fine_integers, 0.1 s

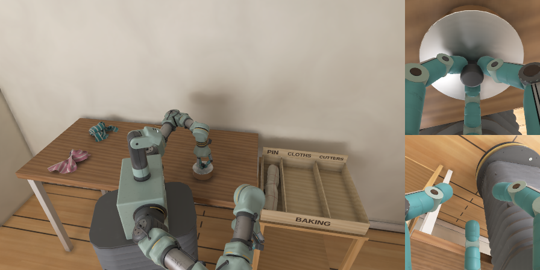R 365 -290 1041, -1 0 -100, -94 35 1, 49, tips 0 -32 146, 28 16 147, -28 16 146. L 323 305 919, 2 0 -100, 98 -18 2, 12, tips 0 15 145, 13 -7 145, -11 -7 145. Base. Camera 141 -808 1880, 14 82 -55, 98 -18 -2
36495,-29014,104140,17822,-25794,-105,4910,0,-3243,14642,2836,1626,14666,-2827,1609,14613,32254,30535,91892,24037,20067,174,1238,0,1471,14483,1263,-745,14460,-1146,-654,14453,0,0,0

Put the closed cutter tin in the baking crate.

36498,-29021,104113,17824,-25799,-109,4908,0,-3226,14640,2849,1623,14661,-2833,1621,14607,32479,30462,92079,24042,20059,174,0,0,289,13880,-311,159,13548,369,236,13547,-11,5,1
